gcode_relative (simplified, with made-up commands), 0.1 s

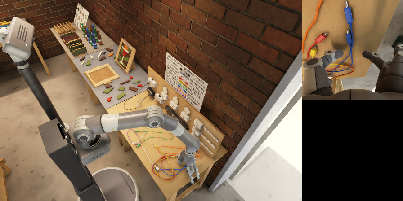R 563 -352 867, -17 -8 -98, 0 -100 9, 55, tips 0 -39 166, 30 119 162, 0 39 169, -30 120 160. Base. Camera 19 -713 2280, 38 56 -74, 83 -56 0

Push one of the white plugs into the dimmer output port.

G91 G1 X-0.6 Y0.6 Z13.0 A0.0 B0.0 C0.0 S60.1
M100 (thumb) 0.0 0.6 -0.9
